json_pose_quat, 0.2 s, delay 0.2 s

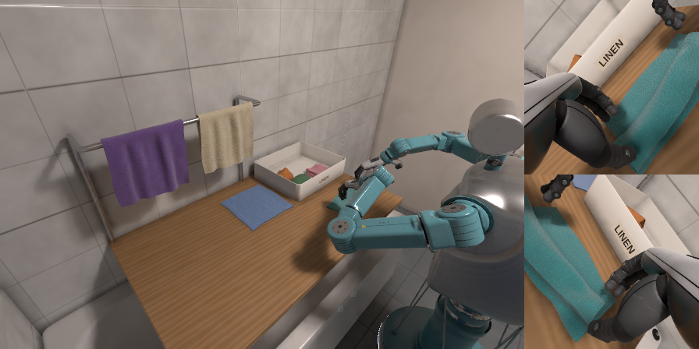R 549 -98 68, 3 2 -100, 85 52 3, 47, tips 15 16 125, 21 78 126, 4 78 126. L 505 97 67, 7 -1 -100, -99 9 -7, 48, tips 15 -15 125, 21 -78 125, 4 -78 125. Base. Camera 24 974 762, 67 -53 -51, -63 -78 -1
{"right": {"position": [0.549, -0.098, 0.068], "rotation": [0.008, 0.488, 0.873, 0.015], "gripper": 0.047, "thumb": [0.015, 0.016, 0.125], "index": [0.021, 0.078, 0.126], "middle": [0.004, 0.078, 0.126]}, "left": {"position": [0.505, 0.097, 0.067], "rotation": [0.023, -0.674, 0.738, -0.026], "gripper": 0.048, "thumb": [0.015, -0.015, 0.125], "index": [0.021, -0.078, 0.125], "middle": [0.004, -0.078, 0.125]}, "base": [0.000, 0.000, 0.000]}

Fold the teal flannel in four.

{"right": {"position": [0.542, -0.094, 0.059], "rotation": [0.009, 0.527, 0.850, 0.016], "index": [0.021, 0.077, 0.126], "middle": [0.004, 0.077, 0.126]}, "left": {"position": [0.489, 0.099, 0.059], "rotation": [0.013, -0.685, 0.728, -0.013], "index": [0.021, -0.077, 0.125]}}
